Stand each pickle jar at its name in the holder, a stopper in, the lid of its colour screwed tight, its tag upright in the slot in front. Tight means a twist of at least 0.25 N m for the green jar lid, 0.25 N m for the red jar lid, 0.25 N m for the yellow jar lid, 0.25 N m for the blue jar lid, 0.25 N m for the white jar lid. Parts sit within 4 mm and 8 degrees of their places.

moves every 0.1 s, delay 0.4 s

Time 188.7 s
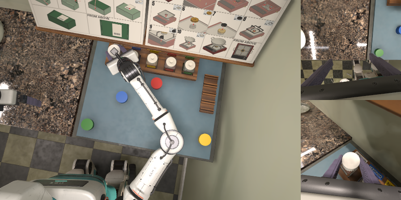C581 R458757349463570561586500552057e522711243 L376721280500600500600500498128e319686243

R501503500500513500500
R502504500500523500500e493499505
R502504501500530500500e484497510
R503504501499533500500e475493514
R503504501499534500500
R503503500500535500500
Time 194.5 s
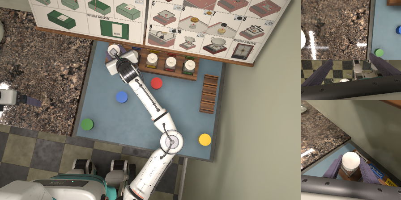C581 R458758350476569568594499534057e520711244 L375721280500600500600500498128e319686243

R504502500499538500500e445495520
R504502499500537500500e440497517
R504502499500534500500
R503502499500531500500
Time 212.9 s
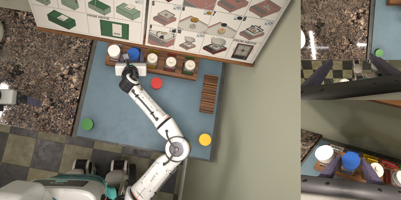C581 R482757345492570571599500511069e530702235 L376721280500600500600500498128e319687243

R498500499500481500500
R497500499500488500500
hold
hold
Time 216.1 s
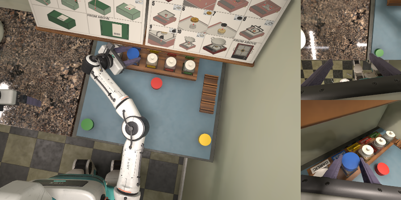C581 R484757344561569539554500416057e486706256 L375721280500600500600500498128e319686243

R500502500499500500514
R500502500499500500512
hold
hold
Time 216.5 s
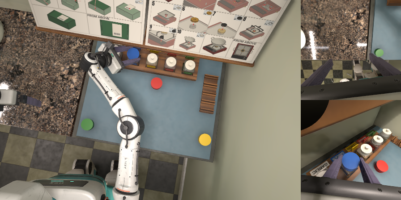C581 R484757344562569538552501414057e484706256 L376721280500600500600500498128e319686243

hold
hold
R499500500500499500500
R499499500500496500500
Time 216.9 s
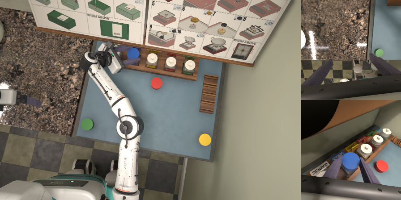C581 R484758344562569537551500414069e484706256 L376721280500600500600500498128e319686243

R500498501500492499500
R501499502500484499500
R499500502500475500500
R499500502500469501500e555490482
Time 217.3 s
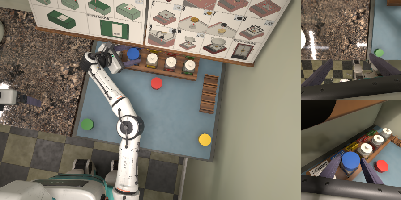C581 R484758344561569539554500416069e485706256 L375721280500600500600500498128e319686243

R498500501499467501500
R497501501499466500500
R497501501500465500500
R497501500499465501500
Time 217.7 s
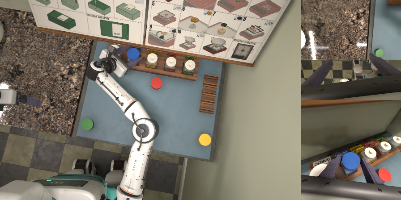C581 R484757345544568558579500439069e504703251 L376721280500600500600500498128e319687243

R497501500499466501500e533505475
R497501500499467500500
R498500500500469500500
R498500500500471500500
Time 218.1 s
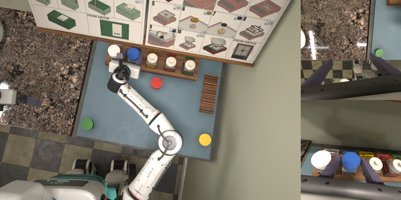C581 R482757345509569572599500488069e525704240 L376721280500600500600500498128e319687243

R499499500500472500500
R498499499500473500500
R497500499501479500500e497519506
R497500499501486500500
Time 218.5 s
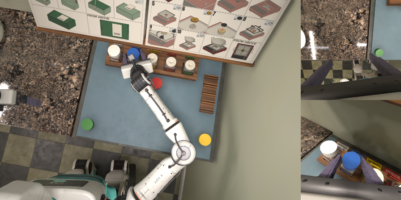C581 R481758345476570567594500534069e533708233 L376721280500600500600500498128e319687243

hold
R500500500500498500500
hold
hold
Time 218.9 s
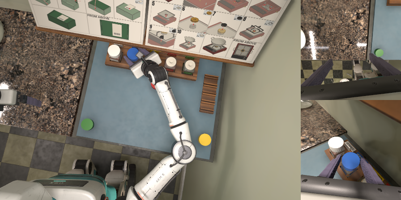C581 R481757345455569557579500562069e532715235 L376721280500600500600500498128e318686243

R500500500500501499460
R500500500500500499460
R500500500500500500460
hold
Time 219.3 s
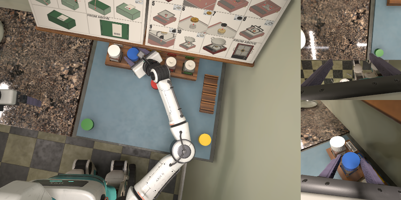C581 R481757345454569556578500563069e532715235 L376721280500600500600500498128e318686243

hold
R500500499500500500460
R500500500500501500490
R500501500500505500490
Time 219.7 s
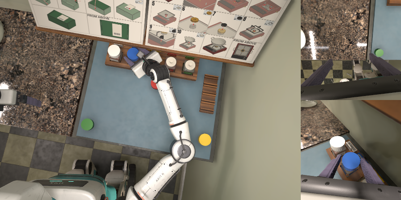C581 R481757345455569556578500563057e532715235 L376721280500600500600500498128e318686243

R500502500499511499490
R501502501499520499500
R502503500499526500500
R502503500499529500500e495491504
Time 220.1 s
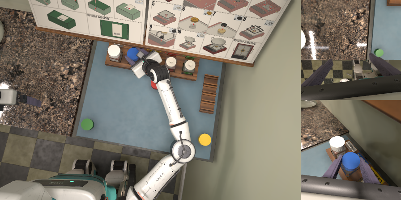C581 R481757345457569558580500560057e532714234 L376721280500600500600500498128e318686243

R502503500499531500500
R502503500499532500500
R503503500499534500500
R503503499499535501500
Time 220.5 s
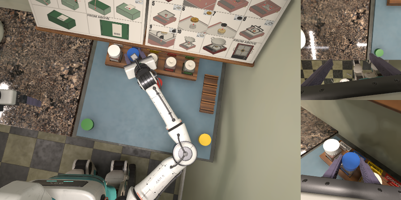C581 R481757345481569570596499527057e533710234 L376721280500600500600500498128e318686243

R503502499499535501500
R503502499499535500500
R502502498500535500500e448500525
R502502498500533500500
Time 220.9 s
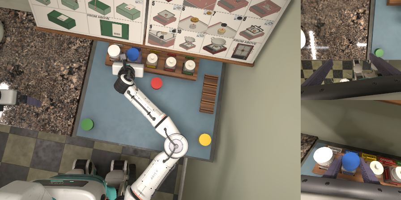C581 R483757345518569570597499476057e522707243 L376721280500600500600500498128e319686243

R501502498500531500500
R501502498500524500500
R500502498500515500500
R500502498500507501500
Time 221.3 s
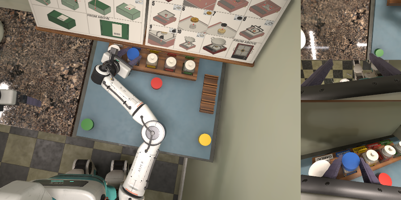C581 R484757345550569552572499431057e499707254 L375721280500600500600500498128e319686243

hold
hold
hold
R499502499499500500515
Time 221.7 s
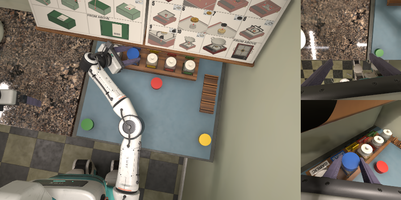C581 R484757344562569537552500414057e484709257 L376721280500600500600500498128e319686243

R499502499499500500512
hold
hold
hold
hold
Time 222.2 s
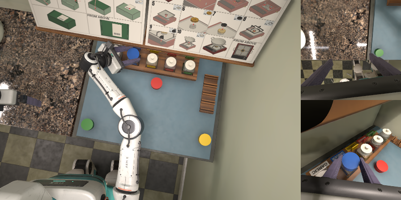C581 R484757344562569538552500414057e484709257 L376721280500600500600500498128e319686243

R500500501500498500500
R500499501500494500500
R500498502500488500500e526493495
R500499502500479500500
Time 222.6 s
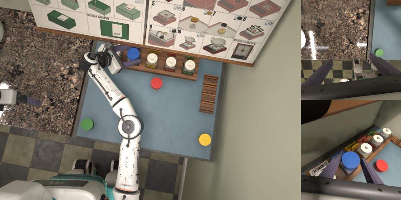C581 R484758344562569537552500414069e484710257 L376721280500600500600500498128e319686243

R499500502500471500500
R499501501499467501500
R498500501499466501500e553498476
R497500501499466500500
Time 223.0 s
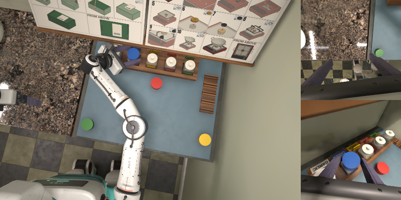C581 R484757345556569546563499423069e496707255 L375722280500600500600500498128e319687243

R497500501499465500500
R497501501499465501500e535505475
R497501500499466501500
R497500500500467500500
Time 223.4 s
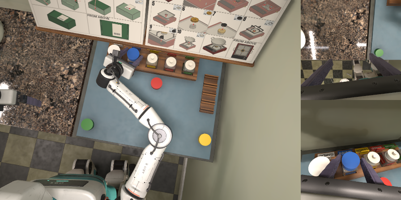C581 R483758345528569567593499463069e519707245 L376721280500600500600500498128e319686243

R498500500500468500500
R499500500500470500500
R498500499500472500500
R498500499500478500500
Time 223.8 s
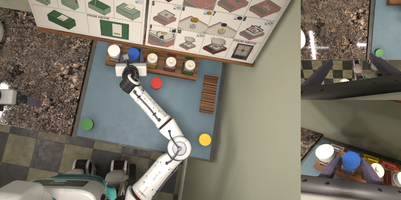C581 R481758345490570571599499514069e532710235 L376721280500600500600500498128e318686243

R497499499501485500500
R498500499500492500500
hold
R500500500500500500500
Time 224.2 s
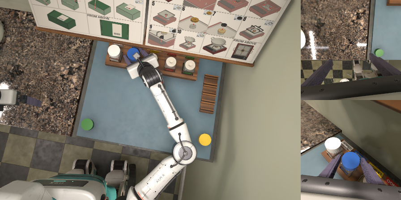C581 R481758345461570560584500554069e532715234 L376721280500600500600500498128e319686243

hold
R500500500500500500460
R500501500500500500460
R500501500500500500460
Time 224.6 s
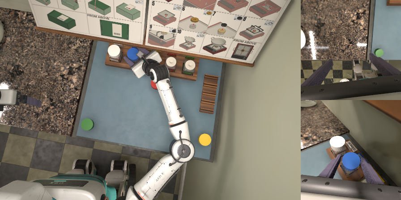C581 R480757345455570556578500563069e532716235 L376721280500600500600500498128e319686243

R500500500500500500460
R500500500500500500490
R500500500500500500490
R500500500500501500490
R500501500500505500500
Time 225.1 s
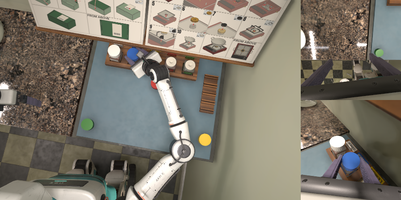C581 R480758345455570556578500563057e532716235 L376721280500600500600500498128e319686243

R501502500500510500500e505493494
R502502501500518500500
R503503501500525500500
R502503500500529500500e496492504
R502503500499531500500
